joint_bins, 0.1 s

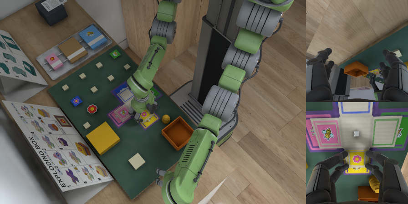R joints -33 3 20 85 52 -138 -95, 425 27 897, 0 0 -100, -100 0 0, 43, tips 18 -29 147, 18 29 147, -18 29 147, -18 -30 147. L joints 22 23 47 21 130 148 -125, 510 332 953, -29 -29 -91, 71 -71 0, 124, tips 18 70 147, 18 -70 147, -18 -70 147, -18 70 147. Torso joints 812. Base. Camera 727 509 2085, -27 -37 -89, -77 64 -3

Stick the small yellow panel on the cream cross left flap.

128 128 129 128 129 126 129 59 128 133 128 128 123 128 128 123 128 128 133 128 128 128 128 128 128 128 128 251 128 128 128 128 128 128 128 128 128 128 128 128 128 128 128 128
